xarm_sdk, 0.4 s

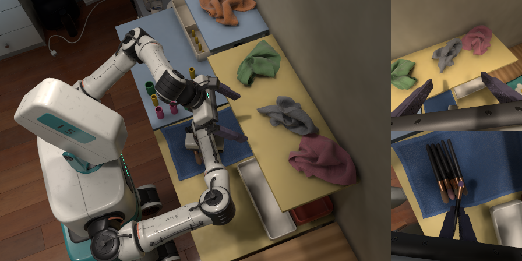R 416 29 71, 0 0 -100, 89 -45 0, 11. L 503 -53 463, 62 -17 -77, -26 -97 0, 128. Base. Camera 267 -600 1515, 9 46 -88, 93 -35 -9
right.set_servo_cartesian([415.8, 29.5, 70.7, 180.0, 0.2, 63.1])
right.set_gripper_position(72)
left.set_servo_cartesian([503.3, -52.6, 463.2, -179.8, -39.9, -15.3])
left.set_gripper_position(850)
base.move(0.0, 0.0, 0.0)

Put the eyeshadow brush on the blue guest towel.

right.set_servo_cartesian([417.4, 96.5, 64.8, 180.1, -0.1, 79.6])
right.set_gripper_position(58)
left.set_servo_cartesian([503.4, -52.6, 463.3, -179.8, -39.9, -15.3])
base.move(-0.1, 0.0, 0.0)
